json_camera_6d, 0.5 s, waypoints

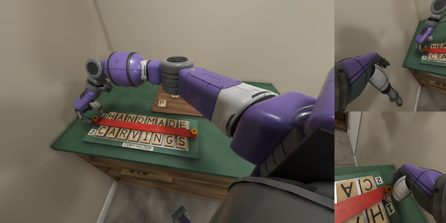R -327 27 504, 0 69 72, -85 38 -37, 29, tips 15 25 125, 23 69 125, 6 69 125, -10 40 66. L -397 101 179, 0 68 73, 64 56 -52, 96, tips 15 12 123, 21 -106 124, 4 -106 125, -13 -107 122. Base. Head -40 47. Camera 447, 0 -68 -73
{"right": {"position": [-0.327, 0.027, 0.504], "rotation": [0.529, 0.615, -0.584, -0.848, 0.380, -0.369], "gripper": 0.029, "thumb": [0.015, 0.025, 0.125], "index": [0.023, 0.069, 0.125], "middle": [0.006, 0.069, 0.125], "ring": [-0.010, 0.040, 0.066]}, "left": {"position": [-0.397, 0.101, 0.179], "rotation": [0.765, -0.471, 0.439, 0.644, 0.559, -0.523], "gripper": 0.096, "thumb": [0.015, 0.012, 0.123], "index": [0.021, -0.106, 0.124], "middle": [0.004, -0.106, 0.125], "ring": [-0.013, -0.107, 0.122]}, "base": [0.000, 0.000, 0.000], "head": [-0.700, 0.822]}

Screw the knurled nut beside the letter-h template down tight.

{"right": {"position": [-0.327, 0.028, 0.505], "rotation": [0.448, 0.647, -0.617, -0.894, 0.324, -0.309], "gripper": 0.019, "thumb": [0.015, 0.031, 0.125], "index": [0.023, 0.065, 0.125], "middle": [0.007, 0.064, 0.125], "ring": [-0.010, 0.040, 0.066]}, "left": {"position": [-0.397, 0.101, 0.179], "rotation": [0.765, -0.472, 0.439, 0.645, 0.560, -0.521], "gripper": 0.096, "thumb": [0.015, 0.012, 0.123], "index": [0.021, -0.106, 0.124], "middle": [0.004, -0.106, 0.125], "ring": [-0.013, -0.107, 0.122]}, "base": [0.000, 0.000, 0.000], "head": [-0.700, 0.822]}
